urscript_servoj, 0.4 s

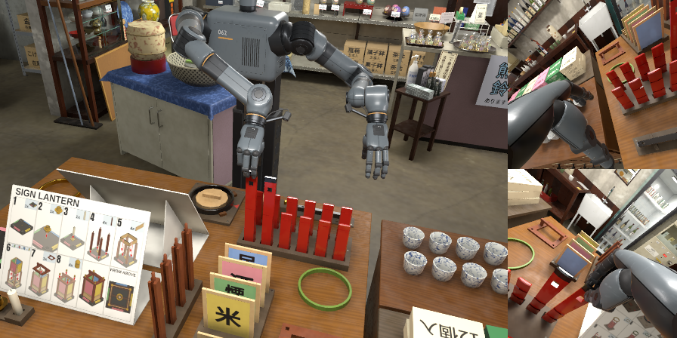R joints 98 -2 -100 60 61 -60 93, 610 249 282, 7 0 -100, 99 10 7, 1, tips 17 38 123, 24 56 124, 6 55 124, -13 41 58. L joints -36 47 32 124 48 -65 18, 369 558 253, 0 -1 -100, -94 -34 1, 96, tips 17 13 122, 29 -106 123, 6 -107 125, -18 -107 121. Torso joints 801. Base. Camera 1619 616 938, -81 -29 -51, -36 93 4
servoj([1.7126, -0.0427, -1.7511, 1.0499, 1.0673, -1.0523, 1.6201]) # right
rq_move(252) # right
set_thumb([0.017, 0.038, 0.123]) # right
set_index([0.024, 0.056, 0.124]) # right
set_middle([0.006, 0.055, 0.124]) # right
set_ring([-0.013, 0.041, 0.058]) # right
servoj([-0.6341, 0.8218, 0.5576, 2.1633, 0.8377, -1.1305, 0.3199]) # left
rq_move(0) # left
set_thumb([0.017, 0.013, 0.122]) # left
set_index([0.029, -0.106, 0.123]) # left
set_middle([0.006, -0.107, 0.125]) # left
set_ring([-0.018, -0.107, 0.121]) # left
set_torso([0.801])
set_base([0.000, 0.000, 0.0000])

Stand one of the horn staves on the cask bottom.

servoj([1.7642, 0.2425, -1.7057, 1.4109, 1.0526, -0.9823, 1.5021]) # right
rq_move(255) # right
set_thumb([0.022, 0.072, 0.105]) # right
set_index([0.023, 0.037, 0.116]) # right
set_middle([0.006, 0.039, 0.115]) # right
set_ring([-0.013, 0.042, 0.056]) # right
servoj([-0.6354, 0.8191, 0.5534, 2.1666, 0.8310, -1.1286, 0.3226]) # left
set_torso([0.803])
set_base([0.000, 0.000, 0.0003])
